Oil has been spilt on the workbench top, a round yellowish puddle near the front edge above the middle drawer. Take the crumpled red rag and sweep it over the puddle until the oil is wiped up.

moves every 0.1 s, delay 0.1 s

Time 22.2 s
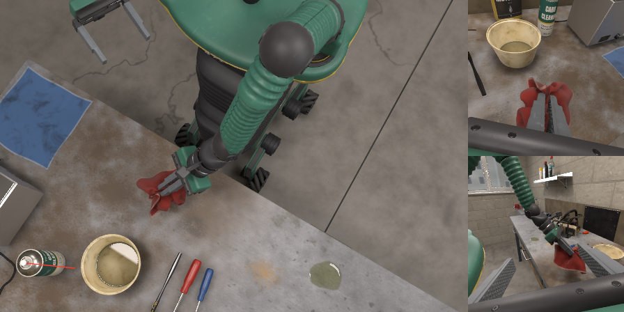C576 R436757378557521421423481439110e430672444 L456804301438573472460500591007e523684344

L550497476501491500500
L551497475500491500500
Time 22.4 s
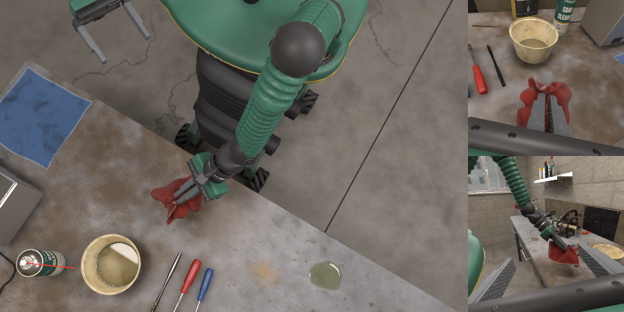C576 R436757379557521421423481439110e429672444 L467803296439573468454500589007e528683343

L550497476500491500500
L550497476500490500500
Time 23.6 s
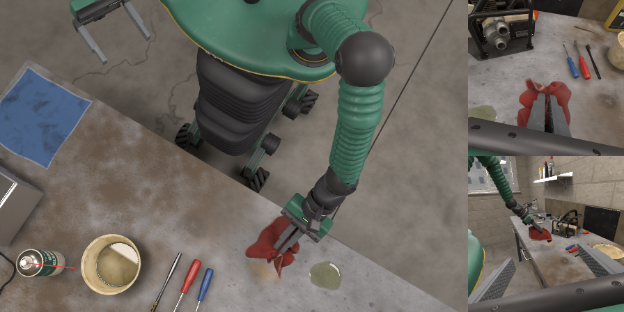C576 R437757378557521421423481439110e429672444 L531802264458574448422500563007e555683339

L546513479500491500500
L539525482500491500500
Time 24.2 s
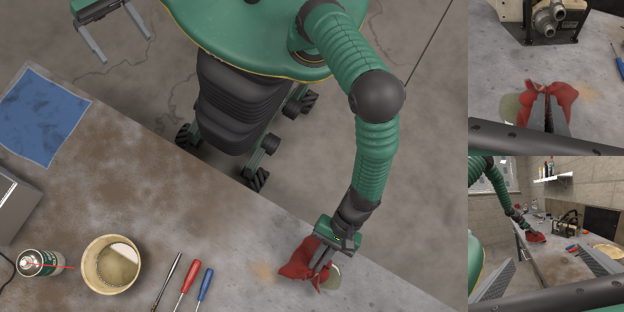C576 R437757378557522421423481439110e429672444 L553820254468574441412499547007e563697328

L502529500500494500500
L502521501499495499500
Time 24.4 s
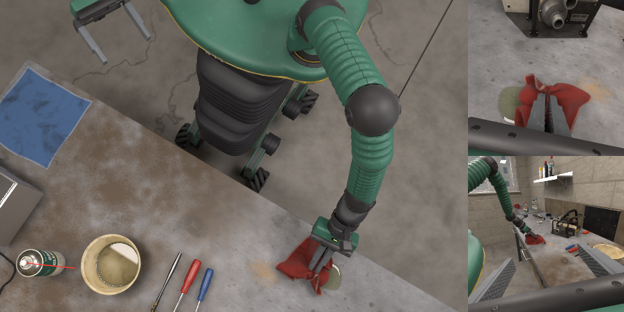C576 R437757378557522421423481439110e430672444 L554827253471574440409499542007e563703324

L501514501499497499500
L500506502
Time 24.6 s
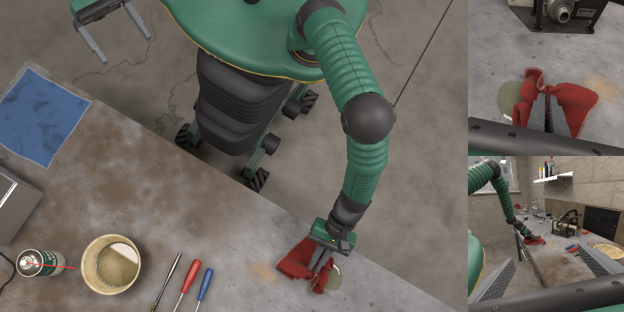C576 R437757378557521421423481439110e430672444 L554831253473574438408500540007e562707321

hold
hold
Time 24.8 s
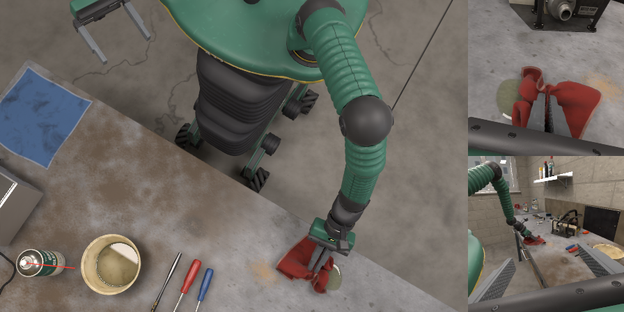C576 R437757378557521421423481439110e429672444 L554832253474574438408500539007e562708320

L500500501
L502500502500499500500
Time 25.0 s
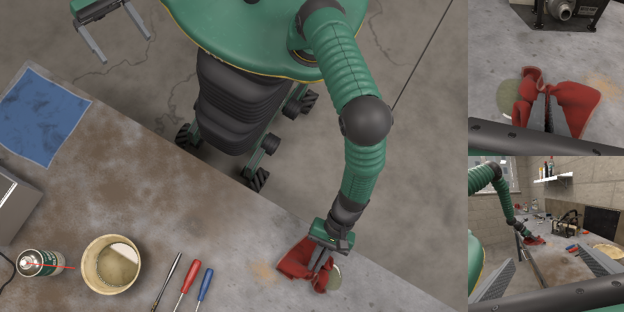C576 R437757378557521421423481439110e429672444 L554833253474574438408500539007e561708320

L510500509501498500500
L522501516502496499500
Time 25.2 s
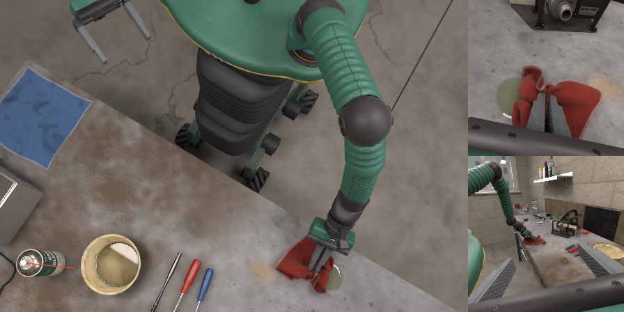C576 R437757378557521421423481439110e429672444 L555833254474574438408500539007e561709320

L539501511501494499500
L550501500501492500500
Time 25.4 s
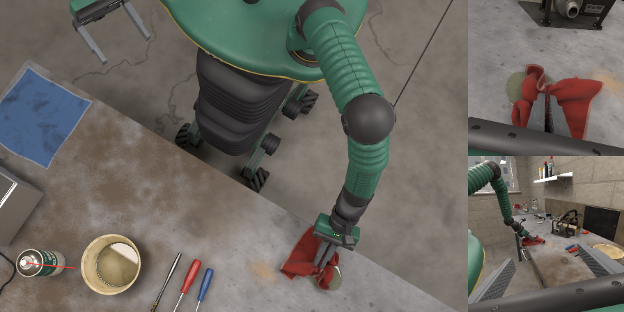C576 R437757378557521421423481439110e429672444 L560833257477575438407500536007e563708321

L551501483500493500500
L544500469499495500500
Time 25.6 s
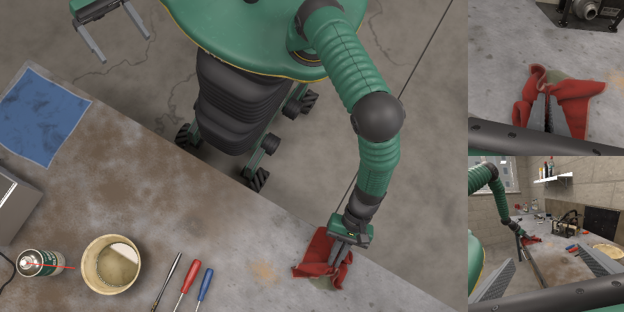C576 R436757379557521421423481439110e429672444 L571833256480575437405500530007e567708322

L528500457499499501500
L508500452499503500500
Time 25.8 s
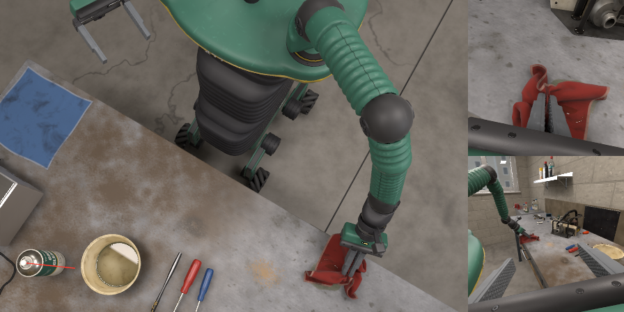C576 R437757379557521421423481439110e429672444 L579833248481574435404500528007e572711322

L483500460499506500500
L461500474499508500500
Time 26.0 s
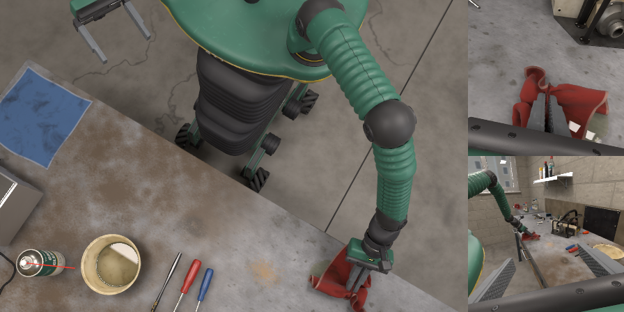C576 R437757379557521421423481439110e429672444 L579833238479574436405500531007e575716321

L450500494499508500500
L448500513500508499500
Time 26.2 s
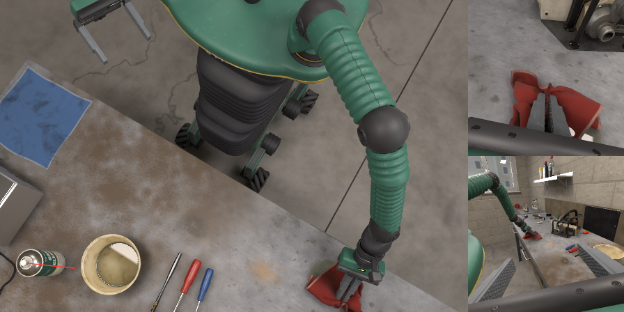C576 R437757378557521421423481439110e429672444 L570833234475573437407500537007e572718319

L455500531502508499500
L466501543503506499500e483482503
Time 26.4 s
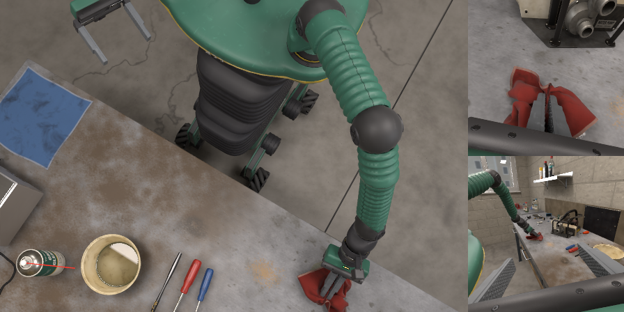C576 R437757378557521421423481439110e429672444 L560833238472574438409501542007e568716319

L488500548503502500500e490483505
L511500546502497500500
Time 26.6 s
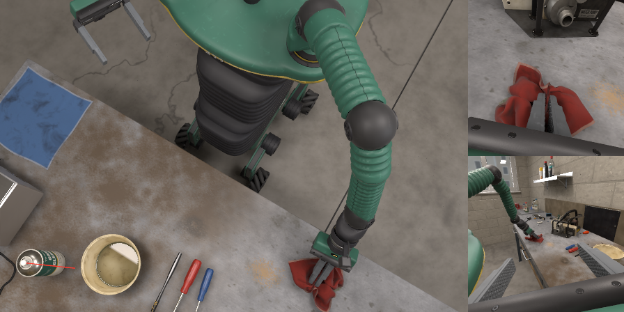C576 R437757378557521421423481439110e429672444 L554833247470575441411501545007e565712320

L533500531502493500500
L548500512501490500500
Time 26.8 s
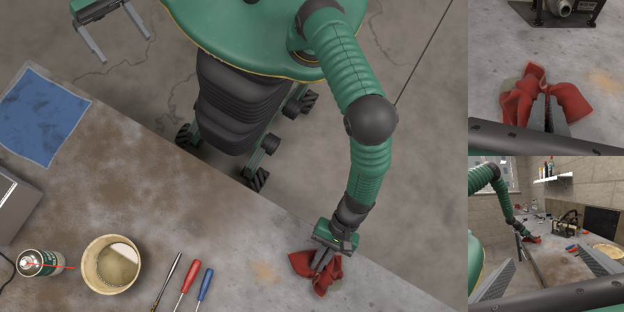C576 R437757378557521421423481439110e429672444 L558833256473575440409500542007e564709321

L552500492500490500500
L547500476499492501500
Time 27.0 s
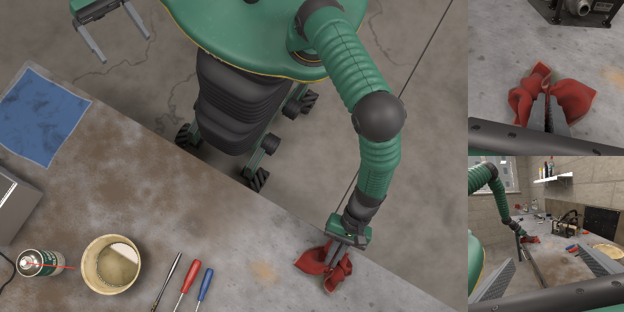C576 R437757379557521421423481439110e429672444 L569833257477576439406500535007e568708322

L534500462498495501500
L518499455498498500500
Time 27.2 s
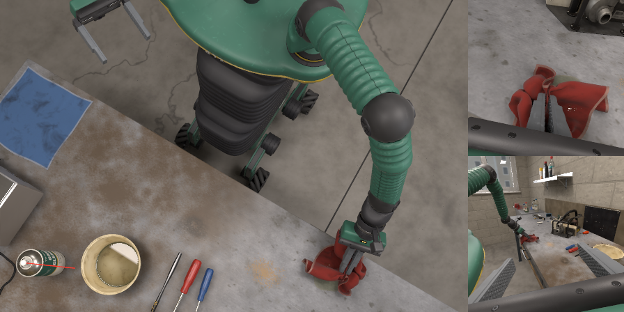C576 R437757379557521421423481439110e429672444 L578833250480575437405499530007e572711322

L493499457498503500500
L469499466498506500500
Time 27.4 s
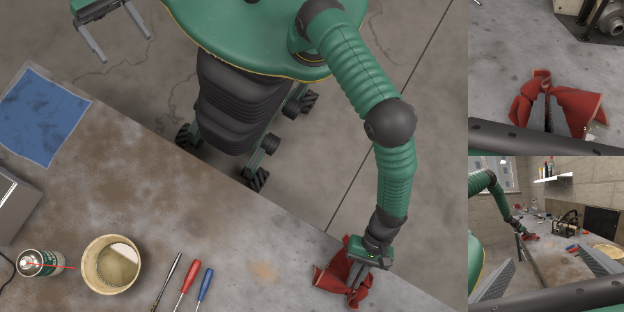C576 R437757379557521421423481439110e429672444 L580833240479574436405500530007e575715321

L453499485499508500500
L447499505500509499500
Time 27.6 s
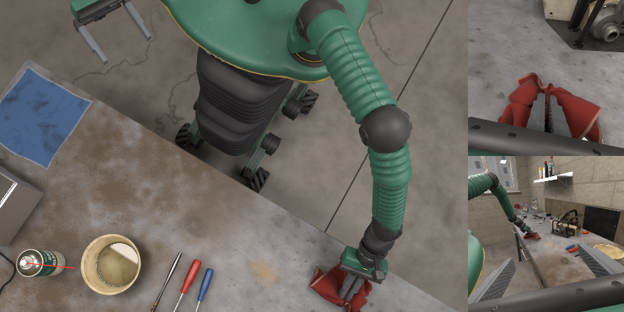C576 R437757378557521421423481439110e429672444 L573833234476573436406500535007e573718320

L450499524501509499500
L460499538502507499500
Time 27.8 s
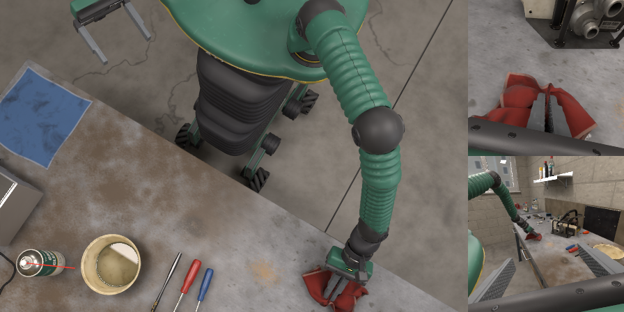C576 R437757378557521421423481439110e429672444 L562833236472574438409500541007e569717319

L479500547
L499500549502500500500
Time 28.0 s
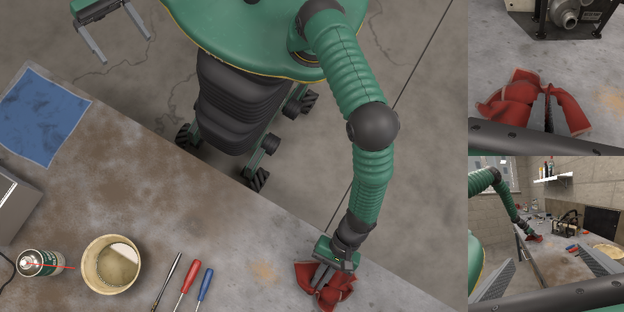C576 R437757378557521421423481439110e429672444 L555833245470575440411501545007e566713319

L524500538503495500500
L543500522502491500500
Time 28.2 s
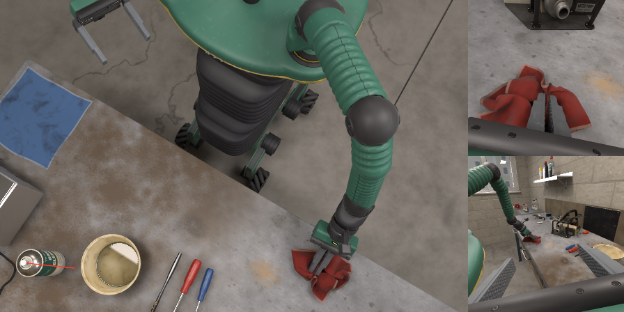C576 R437757378557521421423481439110e429672444 L556833254471575441410500544007e565709321

L551500501500490500500
L550500484499490500500e517510501
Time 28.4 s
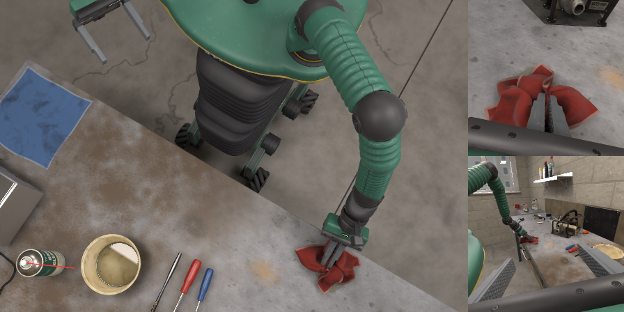C576 R437757379557521421423481439110e429672444 L566833257476576439407500537007e568708322

L541500468499493500500e514515498
L526499458498496501500e511520495
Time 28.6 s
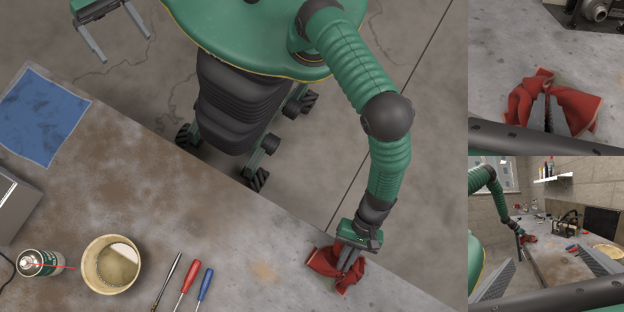C576 R437757379557521421423481439110e430672444 L576833252480575437405500531007e572710323

L502499455498501501500e502521492
L479499460498505500500e492519490
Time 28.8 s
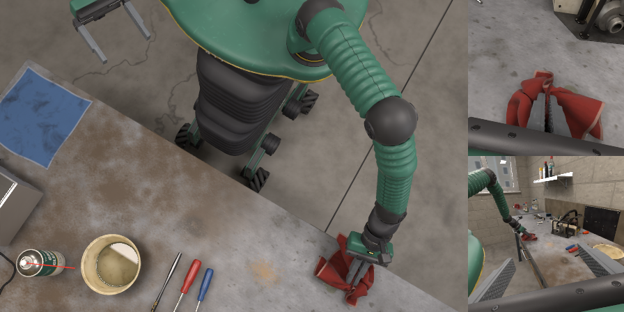C576 R437757379557521421423481439110e430672444 L581833243480574436404499529007e575714322

L459499477498508500500e484510491
L449499497499509499500
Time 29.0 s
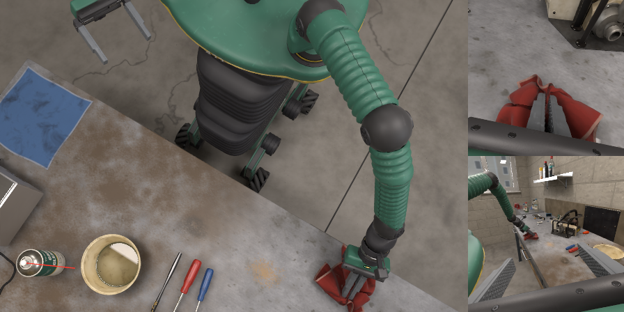C576 R437757378557521421423481439110e429672444 L575833235476573436406500534007e574718320

L448499517501508499500
L454499532502508499500
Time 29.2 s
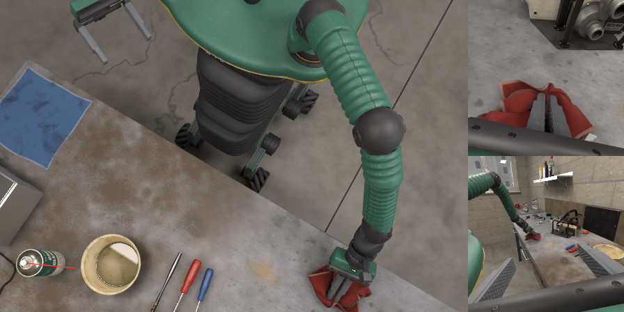C576 R437757378557522421423481439110e429672444 L564833235473573438408500540007e570718319

L470499544502505499500
L489500550502502499500
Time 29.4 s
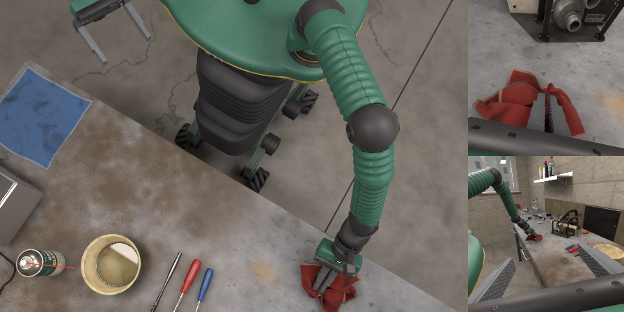C576 R437757378557521421423481439110e429672444 L556833242470574440411500545007e566714319

L515500544502497500500
L534499531502493500500
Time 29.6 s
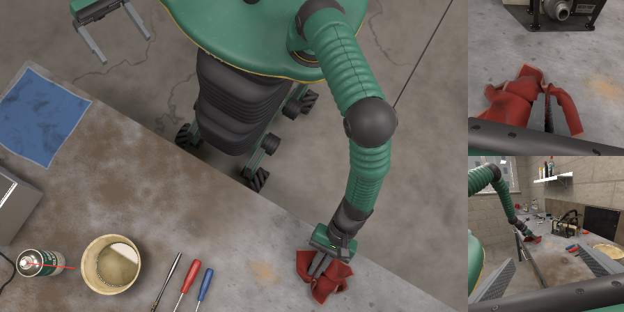C576 R437757378557521421423481439110e429672444 L555833252471575441410501544007e564710320

L540500515501492500500
L535500503501493500500
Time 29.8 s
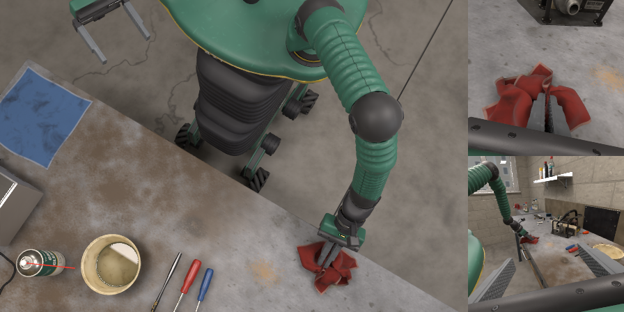C576 R437757378557521421423481439110e429672444 L563833257475576440408500539007e566708322

L521499499
L508500500500498500500
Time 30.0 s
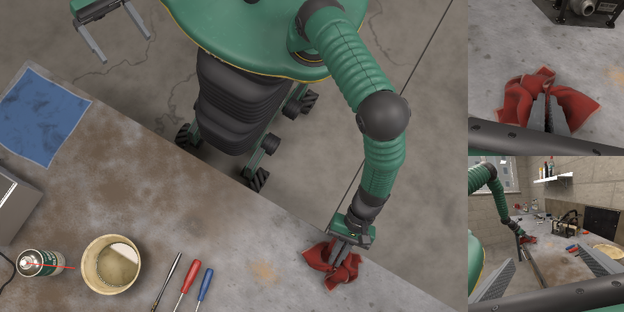C576 R437757378557521421423481439110e429672444 L570833257477576439406500535007e569708323

hold
L500499501
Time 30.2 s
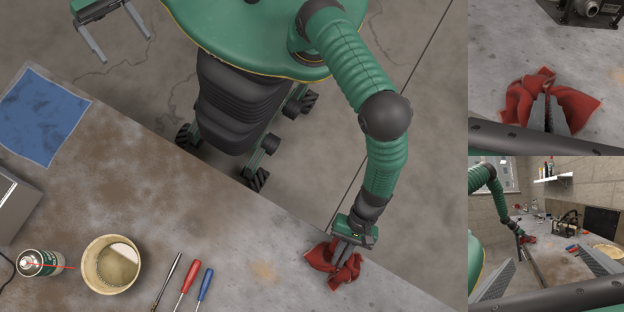C576 R437757378557521421423481439110e429672444 L571833257477576439406500534007e570708323

hold
L501499499
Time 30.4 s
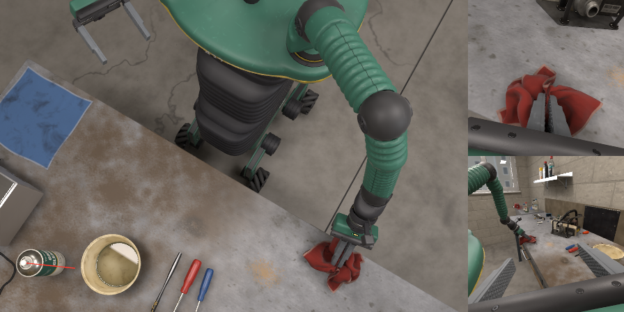C576 R437757378557521421423481439110e429672444 L571833257478576439406500534007e570708323

L506499492500499500500
L512499482499498500500
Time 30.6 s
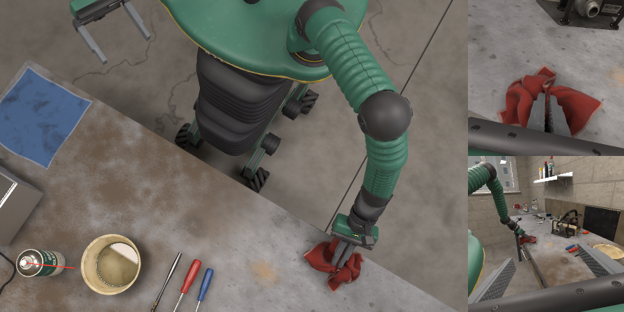C576 R437757378557521421423481439110e429672444 L571833256478576439406500534007e570708323

L519500473498497500500
L524499466498497500500
